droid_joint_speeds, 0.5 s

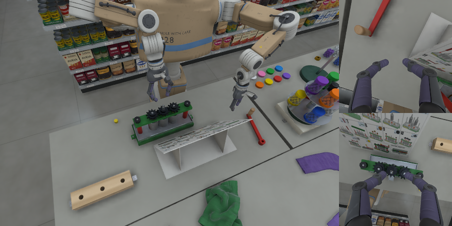R joints 131 21 -110 114 -65 17 -106, 399 -144 315, 26 9 -96, 34 -94 0, 41, tips 0 -29 146, 0 29 146. L joints 105 31 -122 107 -67 -3 -70, 402 274 133, 12 9 -99, 58 -81 0, 31, tips 0 24 146, 0 -23 146. Torso joints 595. Base. Camera 885 -230 944, -52 14 -84, 20 98 3

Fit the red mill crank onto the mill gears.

[0.00, 0.00, 0.00, 0.00, 0.00, 0.00, -0.02, 0.67, 0.000, 0.000, 0.000, 0.000, 0.000, 0.000, -0.11, 0.01, 0.04, -0.29, -0.06, 0.10, 0.43, 0.75, 0.000, 0.000, 0.000, 0.000, 0.000, 0.000, 0.000, 0.000, 0.000, 0.000]
